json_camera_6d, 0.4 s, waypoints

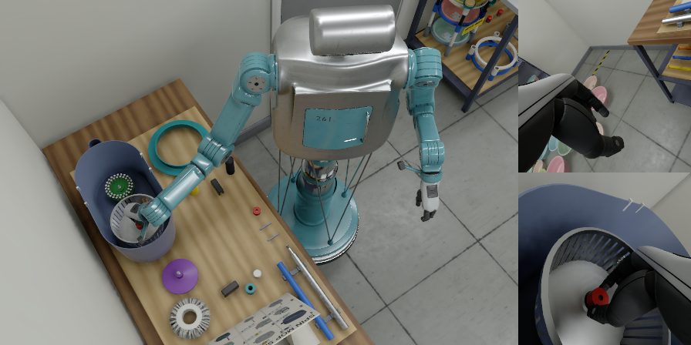R -404 170 1777, 1 47 88, -83 -49 27, 14, tips 14 27 125, 15 66 125, 7 45 62. L 527 125 1713, 2 46 89, -17 -88 45, 22, tips 15 -21 124, 15 -72 125, 6 -43 74. Base. Camera 1775, -2 -46 -89
{"right": {"position": [-0.404, 0.170, 1.777], "rotation": [-0.563, 0.733, -0.381, -0.826, -0.494, 0.271], "gripper": 0.014, "thumb": [0.014, 0.027, 0.125], "index": [0.015, 0.066, 0.125], "middle": [0.007, 0.045, 0.062]}, "left": {"position": [0.527, 0.125, 1.713], "rotation": [-0.986, 0.156, -0.062, -0.167, -0.876, 0.452], "gripper": 0.022, "thumb": [0.015, -0.021, 0.124], "index": [0.015, -0.072, 0.125], "middle": [0.006, -0.043, 0.074]}, "base": [0.000, 0.000, 0.000]}

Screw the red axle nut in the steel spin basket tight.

{"right": {"position": [-0.403, 0.169, 1.775], "rotation": [-0.930, 0.330, -0.160, -0.367, -0.825, 0.431], "gripper": 0.000, "thumb": [0.016, 0.033, 0.124], "index": [0.016, 0.062, 0.124], "middle": [0.007, 0.045, 0.062]}, "left": {"position": [0.526, 0.125, 1.713], "rotation": [-0.986, 0.155, -0.062, -0.167, -0.876, 0.452], "gripper": 0.022, "thumb": [0.015, -0.021, 0.124], "index": [0.015, -0.073, 0.125], "middle": [0.006, -0.043, 0.074]}, "base": [0.000, 0.000, 0.000]}
